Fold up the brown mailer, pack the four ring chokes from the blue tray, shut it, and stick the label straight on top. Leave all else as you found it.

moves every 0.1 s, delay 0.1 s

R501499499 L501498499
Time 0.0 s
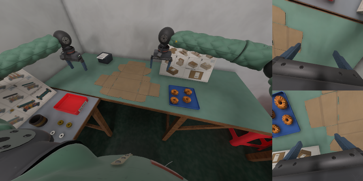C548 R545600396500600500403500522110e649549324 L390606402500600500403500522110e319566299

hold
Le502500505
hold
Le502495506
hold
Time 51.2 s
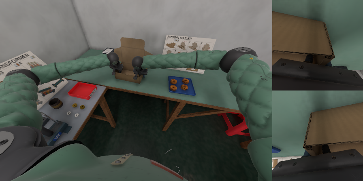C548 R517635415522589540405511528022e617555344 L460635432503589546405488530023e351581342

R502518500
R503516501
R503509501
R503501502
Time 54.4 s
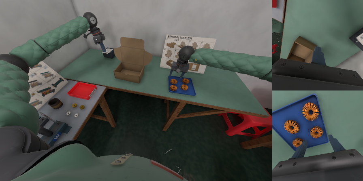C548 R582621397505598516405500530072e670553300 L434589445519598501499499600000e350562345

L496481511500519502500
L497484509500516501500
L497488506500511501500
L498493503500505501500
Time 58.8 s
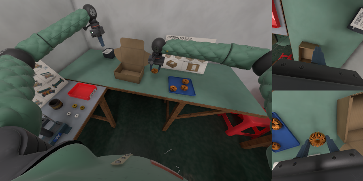C548 R537613409506599516405501532053e639549330 L432582451517598495531500595000e356558350

R445492519
R446495520
R447497520
R447497521
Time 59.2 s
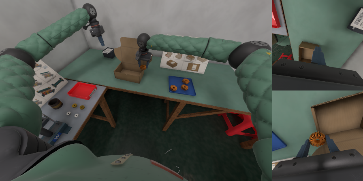C548 R514610417506599515405501532053e619547342 L432581450517598494531500595000e356558350

R447498521
R447498522
R450502521
R459515517
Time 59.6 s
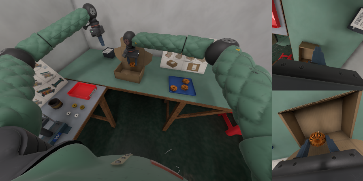C548 R494610425506599515405501532053e596548350 L433581450517598494531500595000e356558350

R472531511
R487543505
R498546501
R502537499
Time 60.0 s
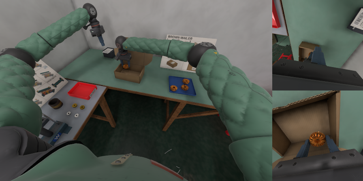C548 R479622432506599516405501532053e581555353 L433581450517598494531500595000e357558350

R502525498
R501511498
hold
R501498499
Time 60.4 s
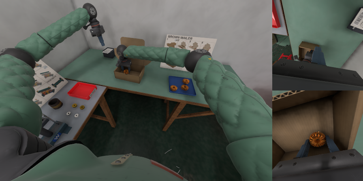C548 R479634432506599516405500532053e580561353 L433581450517598494531500595000e357558350

hold
R501498499500500500515
hold
hold
hold
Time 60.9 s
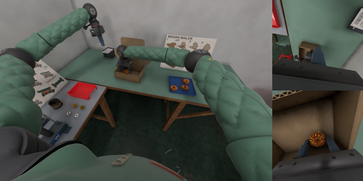C548 R479634432506599516405501532055e580561353 L433581450517598494531500595000e357558350

R501497499
R501487499
R501474499
R501457498
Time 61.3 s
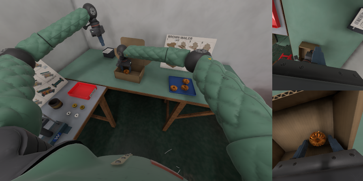C548 R479633432506599516405501532068e581560353 L433581450517598494531500595000e357558350

R505448496500500500504
R519457487
R533472478
R545486472
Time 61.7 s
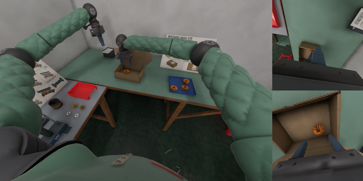C548 R482615430506598516405501532072e586550353 L433581450517598495531500595000e357558350

R550493470
R552497468
R551498468
R551498467
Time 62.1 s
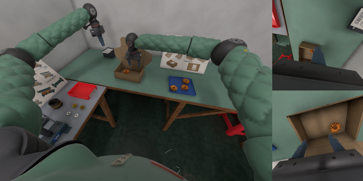C548 R498611420506598516405500532072e608547347 L433581450517598494531500595000e357558350

R550499468
R552501469
R551503470
R553506471
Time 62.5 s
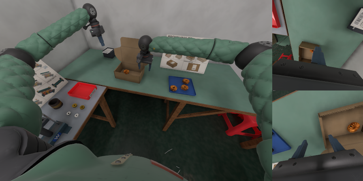C548 R522611406506598517405500532072e630547337 L433581450517598495531500595000e356558350

R552508472
R552510473
R552510473
R553510473
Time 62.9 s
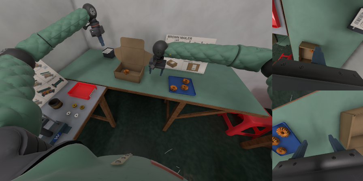C548 R543614395506598516405500532072e649549323 L432581451517598495531500595000e356558350

R552509474e538507462
R553510474e537506460
R550510475e534505460
R541508478500500500500e525505467
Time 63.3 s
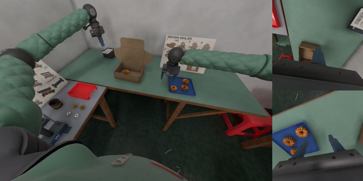C548 R564619384506598516405500532072e666551305 L432581451517598495531500595000e356558350

R529504485
R515502492
hold
hold
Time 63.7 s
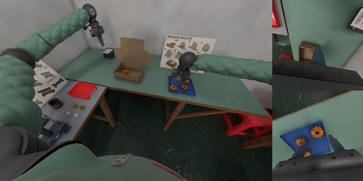C548 R577622378506598516405500532072e675552294 L432581451517598495531500595000e355558351

hold
R499511500
R497523501
R497530500
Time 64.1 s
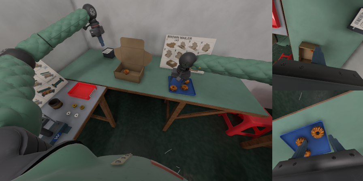C548 R577623378506598516405500532072e675553294 L432581451517598494531500595000e356558351

R499526499
R500515499
hold
hold
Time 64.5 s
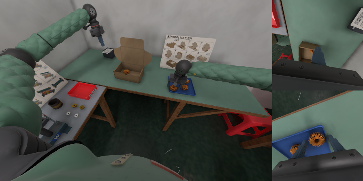C548 R576634378506599516405500532072e673558295 L432581451517598494531500595000e356558350

R501498499500500500460
R501498499500501500460
R501499499500501500460
R500499499501500500460
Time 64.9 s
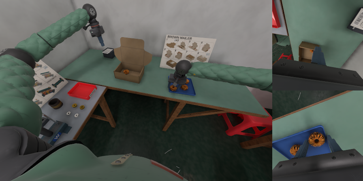C548 R576634378506599516405500532051e673558295 L432581451517598495531500595000e356558351

R500499499501499500490
R501499499500500501490
R501499499500500501490
R501499499500500500500
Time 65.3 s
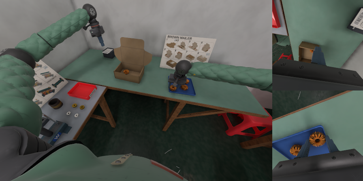C548 R576634378506598516405500532051e673558295 L432581451517598494531500595000e356558351

hold
hold
hold
R500489499
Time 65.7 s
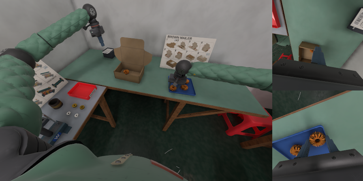C548 R576634378506599516405500532051e673558295 L432581451517598494531500595000e356558351

R498477500
R489468505e491486513 Le507502506
R477466510e484484524
R464472517
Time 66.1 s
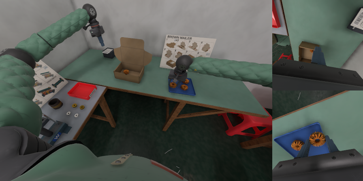C548 R573625380506598516405500532051e672555297 L432581451517598495531500595000e355558351

R457482521
R453486523
R453487522
R452486522
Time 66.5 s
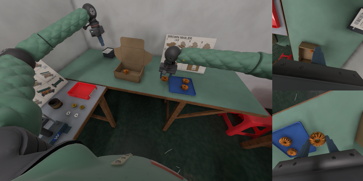C548 R555617389506599516405500532051e661550311 L432581451517598494531500595000e356558350

R454487521e458495537
R453487522 Le507501506
R453488524
R453489527
